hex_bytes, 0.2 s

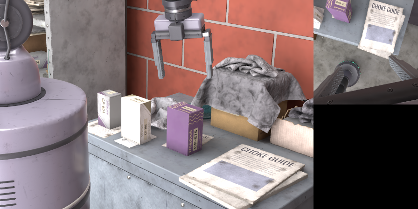R 75 336 1181, 14 98 12, 96 -11 -28, 110. Camera 666, 1 34 94, 100 -2 0

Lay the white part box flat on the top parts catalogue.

8D064B91778A8A5937000
